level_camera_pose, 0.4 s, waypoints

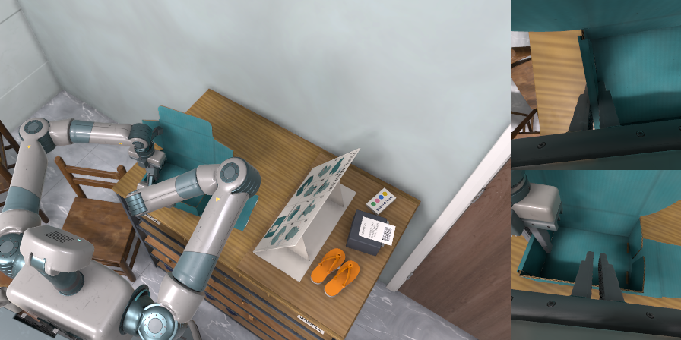R -285 1423 825, 24 72 65, 93 1 -36, 10. L -387 1525 930, 0 100 0, 93 0 -38, 9. Base. Camera 1544, 0 85 53, 100 0 0
R429856456524572565593501464010 L403881482500600500593500462009 B500500500

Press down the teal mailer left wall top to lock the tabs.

R456857451515586548593503464010 L401881483500600500593500462000
